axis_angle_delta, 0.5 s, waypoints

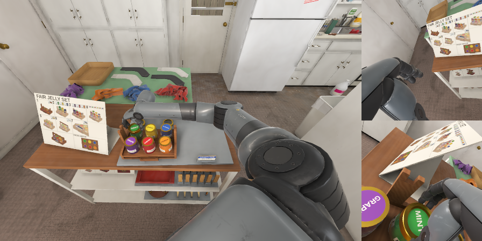R 675 -120 122, 0 0 -100, 78 63 -1, 70, tips 16 3 124, 27 90 125, 6 90 125, -13 40 66. L 416 421 445, 0 0 -100, -100 0 0, 96, tips 17 13 122, 29 -106 123, 6 -107 125, -18 -107 121. Base. Head -35 46. Camera 116 -46 693, 57 -40 -72, -57 -82 0

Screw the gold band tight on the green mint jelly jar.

right position: 0.0 0.0 0.0; rotation: 0.00 0.02 -1.00 3.2; gripper: 5.1; thumb: 0.1 0.8 0.0; index: 0.0 -0.4 0.0; middle: 0.0 -0.5 -0.1; ring: 0.0 0.0 0.0
left position: 0.0 0.0 0.0
base: 0.0 0.0 0.0
head: 0.1 0.0
